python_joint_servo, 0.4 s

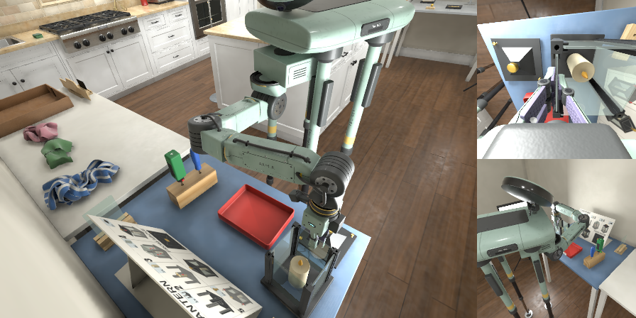R joints -21 101 -82 95 102 -97 11, 411 489 909, 0 0 -100, 96 29 0, 3. Torso joints 615. Base. Camera 713 711 1505, -32 -68 -66, -87 48 -7
arm.servo_j([-0.360, 1.766, -1.439, 1.663, 1.777, -1.685, 0.184])
arm.gripper.move(0.003)
torso.move(0.615)
base.move(0.000, 0.000, 0.000)

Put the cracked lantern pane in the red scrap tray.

arm.servo_j([-0.362, 1.778, -1.422, 1.653, 1.789, -1.702, 0.182])
arm.gripper.move(0.000)
